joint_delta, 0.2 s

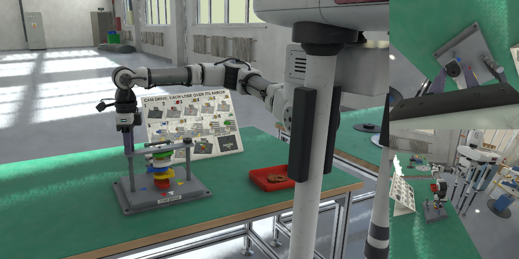R joints 16 98 -88 93 -81 91 20, 700 285 1005, -1 1 -100, 85 -52 -1, 39. Torso joints 682. Base. Camera -263 643 1383, 81 -51 -30, -54 -84 -2

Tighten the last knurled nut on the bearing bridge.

R498490510498491513186500 B500500500
